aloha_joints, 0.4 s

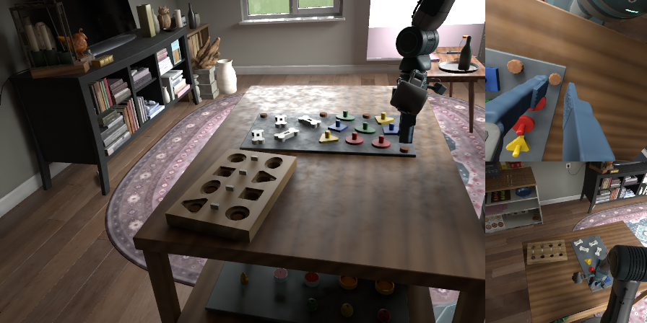R joints 21 22 137 19 25 -39, 367 -94 59, 1 14 -99, 0 99 14, 31. Torso joints 153. Base. Camera 483 920 529, 29 -83 -47, -96 -28 -8
[0.369, 0.380, 2.396, 0.333, 0.431, -0.676, 0.35, 0.153, 0.000, 0.000, 0.000]

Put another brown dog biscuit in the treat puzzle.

[0.378, 0.470, 2.403, 0.394, 0.339, -0.753, 0.35, 0.153, 0.000, 0.000, 0.000]
